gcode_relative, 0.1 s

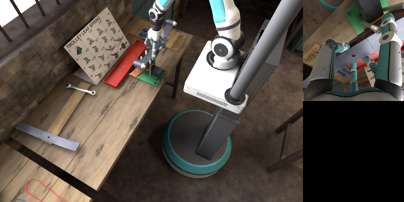R 469 -88 999, 2 0 -100, 100 1 2, 46, tips 0 -30 146, 96 -32 142, 18 26 146, -17 26 146, -96 -32 142. Base. Camera 30 793 1923, 25 -47 -85, -88 -47 0

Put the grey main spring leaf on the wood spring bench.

G91 G1 X0.0 Y0.0 Z0.0 A0.0 B0.0 C0.0 S29.9
M100 (thumb) 0.0 8.0 -5.0
M100 (index) 1.0 0.0 -1.0
M100 (middle) -4.0 -6.0 -4.0
M100 (ring) 4.0 -6.0 -4.0
